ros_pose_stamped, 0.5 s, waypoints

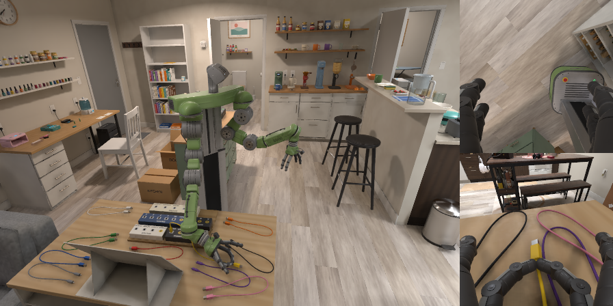R 660 -366 826, 81 42 -41, 47 -88 1, 126, tips 18 -84 142, 18 82 143, -18 6 143, -18 -6 142. L 363 385 942, 0 0 -100, 0 -100 0, 126, tips 18 74 147, 18 -74 147, -18 -74 147, -18 74 147. Base. Camera 1344 -870 1775, -73 54 -43, 61 79 -4
right_pose: {position: {x: 0.6603, y: -0.3665, z: 0.8259}, orientation: {x: -0.815, y: -0.204, z: -0.527, w: 0.127}}
right_gripper: {position: 0.1261}
right_thumb: {thumb_x: 0.0184, thumb_y: -0.0838, thumb_z: 0.1424}
right_index: {index_x: 0.0184, index_y: 0.0825, index_z: 0.1428}
right_middle: {middle_x: -0.0184, middle_y: 0.0062, middle_z: 0.1430}
right_ring: {ring_x: -0.0184, ring_y: -0.0065, ring_z: 0.1416}
left_pose: {position: {x: 0.3625, y: 0.3850, z: 0.9418}, orientation: {x: -1.000, y: 0.000, z: 0.001, w: 0.000}}
left_gripper: {position: 0.1261}
left_thumb: {thumb_x: 0.0184, thumb_y: 0.0740, thumb_z: 0.1466}
left_index: {index_x: 0.0184, index_y: -0.0741, index_z: 0.1465}
left_middle: {middle_x: -0.0184, middle_y: -0.0741, middle_z: 0.1465}
left_ring: {ring_x: -0.0184, ring_y: 0.0741, ring_z: 0.1465}
base: {forward: 0.0000, left: 0.0000, turn_left: 0.000}

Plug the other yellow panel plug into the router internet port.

right_pose: {position: {x: 0.6604, y: -0.3659, z: 0.8346}, orientation: {x: -0.815, y: -0.204, z: -0.528, w: 0.128}}
right_thumb: {thumb_x: 0.0184, thumb_y: -0.0828, thumb_z: 0.1424}
right_index: {index_x: 0.0184, index_y: 0.0828, index_z: 0.1427}
right_middle: {middle_x: -0.0184, middle_y: -0.0067, middle_z: 0.1369}
right_ring: {ring_x: -0.0184, ring_y: 0.0024, ring_z: 0.1371}
left_pose: {position: {x: 0.3621, y: 0.3855, z: 0.9419}, orientation: {x: -1.000, y: 0.001, z: 0.000, w: 0.000}}
base: {forward: 0.0001, left: 0.0004, turn_left: 0.000}
